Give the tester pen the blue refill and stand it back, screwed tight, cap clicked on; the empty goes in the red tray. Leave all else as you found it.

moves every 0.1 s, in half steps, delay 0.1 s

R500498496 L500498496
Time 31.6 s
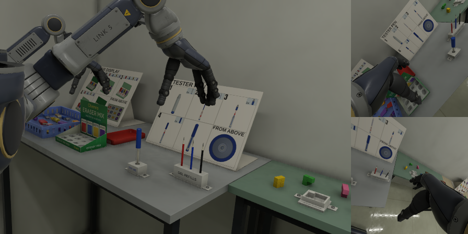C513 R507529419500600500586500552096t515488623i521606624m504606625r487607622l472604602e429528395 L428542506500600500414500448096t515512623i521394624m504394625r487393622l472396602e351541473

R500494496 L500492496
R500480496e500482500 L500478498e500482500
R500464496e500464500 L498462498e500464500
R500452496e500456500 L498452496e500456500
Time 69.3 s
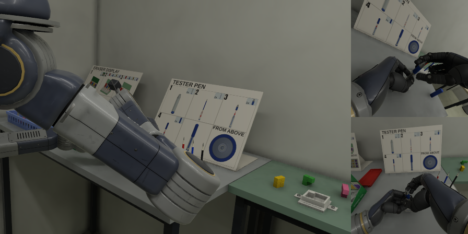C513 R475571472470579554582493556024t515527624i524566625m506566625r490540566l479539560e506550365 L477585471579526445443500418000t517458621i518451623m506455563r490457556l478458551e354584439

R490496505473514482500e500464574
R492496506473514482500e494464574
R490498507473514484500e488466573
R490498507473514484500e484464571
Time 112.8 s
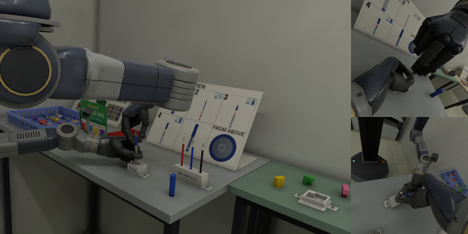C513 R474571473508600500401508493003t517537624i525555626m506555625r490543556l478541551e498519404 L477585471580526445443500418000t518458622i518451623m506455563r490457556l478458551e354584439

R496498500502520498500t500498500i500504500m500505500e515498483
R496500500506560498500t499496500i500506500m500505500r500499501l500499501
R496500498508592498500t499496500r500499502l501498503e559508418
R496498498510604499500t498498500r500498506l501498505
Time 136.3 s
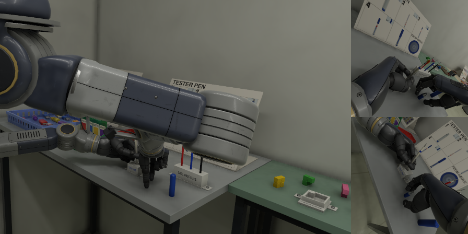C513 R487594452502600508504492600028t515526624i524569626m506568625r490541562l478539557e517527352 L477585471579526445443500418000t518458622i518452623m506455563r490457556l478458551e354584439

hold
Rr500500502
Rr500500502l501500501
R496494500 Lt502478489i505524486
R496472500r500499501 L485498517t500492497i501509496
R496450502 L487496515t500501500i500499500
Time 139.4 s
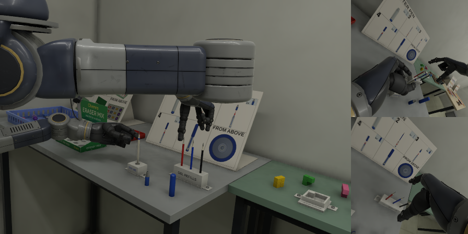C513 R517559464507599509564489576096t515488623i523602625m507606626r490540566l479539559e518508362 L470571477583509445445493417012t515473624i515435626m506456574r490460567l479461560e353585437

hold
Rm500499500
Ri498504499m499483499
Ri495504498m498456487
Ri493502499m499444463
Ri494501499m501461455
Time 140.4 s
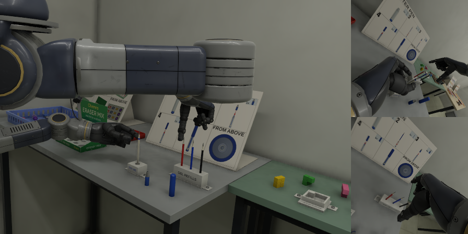C513 R517559464507599509564489576072t515487623i515606624m506543578r490540566l479539559e518508362 L470571477583509445445493417012t515473624i515435626m506456574r490460567l479461560e353585437

R498500500t500513502i500492502 Lt500496499i500504499r500500499l500500499
R496504500t500517502i500488502 L500500496t501492498i501508498m500500498r500500498l500500498
R496508498i500488501 L504500496t500497499i500503499m500500499r500500499l500500499
R496508498t500510500i500489500 L504498494t501494499i501505499m500500498r500500499l501500499
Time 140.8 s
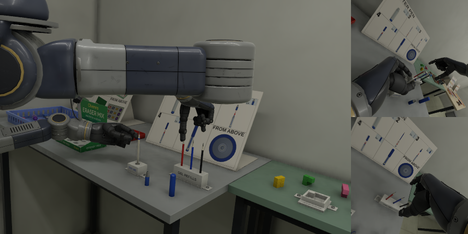C513 R517560464507599509564489576051t515503625i515594626m506544575r490540566l479539559e518509363 L471571477583509445445493417004t515467623i516440624m506457573r490460565l478461559e353585437

R498508500t500509500i500489500 L504498496t500503501i499496501m500500501r500500501l501500501
R498508500t500511500i500489500 L504500494
R498508498t500510500i500489500 L502500496i499495501l500500501
R496508498t500509500i500489500 L502500496
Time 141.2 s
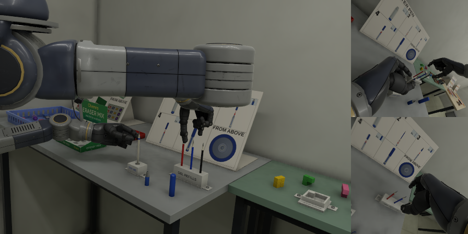C513 R517562464507599509564489576032t515515625i515580626m506544575r490540566l479539559e518510363 L472571476583509445445493417008t515470624i515437625m506456574r490460566l479461560e353585438

R496506498t500508500i500488500 L504498496
R496506500t500509500i500487500 L504498496500498500500
R498510500t500511499i500494499 L502500496
R498512498t500505499i500495499 L502500494
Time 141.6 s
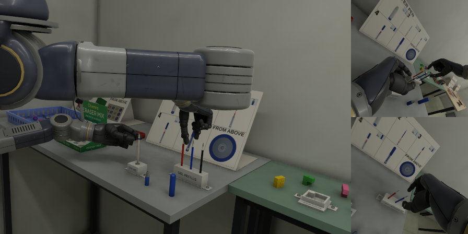C513 R517564464507599509564489576016t515524625i516567626m506544574r490540566l479539559e518511363 L473571475583509445446493416009t515470624i515436625m506456574r490460566l479461560e353585438

R498514498t500505500 L504500494
R498516498t500502499i500495499m500500499
R498516498t500502500i500499500m501500500 L502498496
R498516498t500504499i500497500e498504506 L502498496
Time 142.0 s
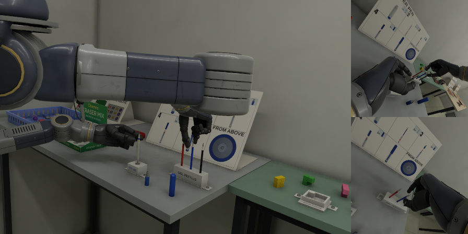C513 R517568464507599508564489576007t515530624i516562625m506544574r490540566l479539559e518514363 L474572474583509445446493416009t515470624i515436625m506456574r490460566l479461560e353585438

R498516500t501510498i501492498m500500497r500500498l500500498 L504498496
R498516500t500502500i500499500m499500500r500500501l500499500 L504500496
R498514498t499496501i499504501r500500501l500500501
Rm500500502
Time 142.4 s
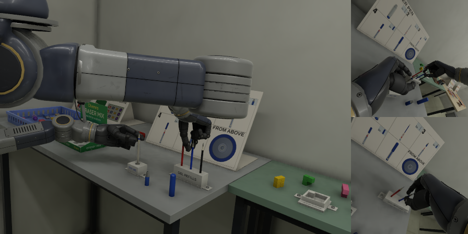C513 R516572464507599509564489576003t516534624i516560625m506544574r490540566l479539559e518515364 L475572474583509445446493416009t515470624i515436625m506456574r490460566l479461560e354584438

hold
hold
hold
hold
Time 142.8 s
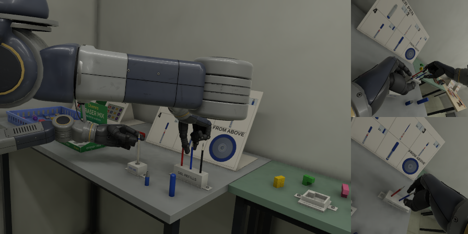C513 R517572464507599509564489576008t515530624i515563625m506544574r490540566l479539560e518515364 L475572474583509445446493416009t515470624i515436625m506456574r490460566l479461560e354584438

Rt500505500i500496500 Lt500497500i500503500
Lt500496500i501504500
Rt500505500i500495500 Li501504500
Rt500505500i500495500 Lt500497500i501504500
Rt500504500i500495500 Lt500497500i500504500
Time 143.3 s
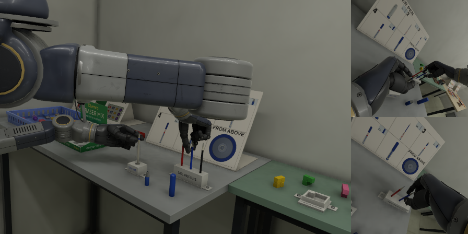C513 R517572464507599509564489576000t515536624i516558626m506544574r490540566l479539560e518515364 L475572474583509445446493416003t515466624i516441625m506456574r490460566l479461560e354584438

Rt500505500i501495500 Lt500497500i500504500
Rt500505500i501494500 Lt500497500i500504500
Rt500503499i500496499 Lt499497500i500504500
Rt501506497i501493497m500500497r500500497l500500497 Lt500497500i501505500
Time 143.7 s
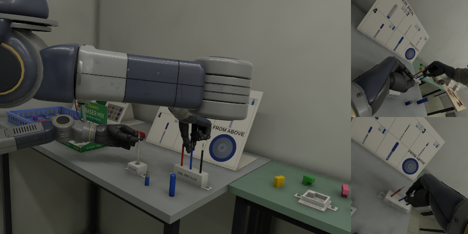C513 R517572464507599509564489576000t515539625i516555626m506544574r490540566l479539560e518515364 L475572474583509445446493416000t515464624i516444626m506456574r490460566l479461560e354584438

Lt500498499i500503499
Rt501509498i501492498m500500497r500500497l501500497 Lt501494498i501507497m500500498r500500498l500500498
Rt501508499i501494499m500500497r500500497l501501498 Lm500500497r500500497
Rt501506499i501495499m500500497r500500497l501501498 Lt501492498i501507498m500500497r500500497l501500497
